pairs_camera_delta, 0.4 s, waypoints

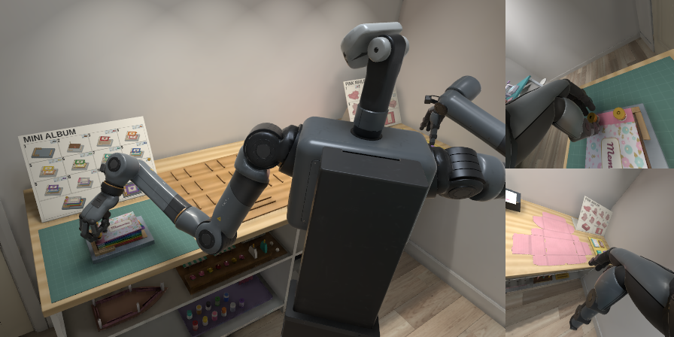R 617 -121 1246, -7 85 52, 21 -50 84, 96, tips 17 -13 122, 29 106 123, 6 107 125, -18 107 121. L -469 192 1080, -7 84 54, 57 -41 71, 23, tips 17 -27 123, 25 -67 124, 6 -67 124, -13 -40 67. Base. Camera 847, 7 -85 -52

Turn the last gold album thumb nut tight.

R: position x=+0 y=+0 z=+0 | L: position x=+1 y=+0 z=+0 rotation rx=+0.6 ry=-17.9 rz=-11.7 grip=-9 thumb thumb_x=+0 thumb_y=-2 thumb_z=+0 index index_x=+0 index_y=+7 index_z=+0 middle middle_x=+0 middle_y=+7 middle_z=+0 ring ring_x=+0 ring_y=+0 ring_z=+0
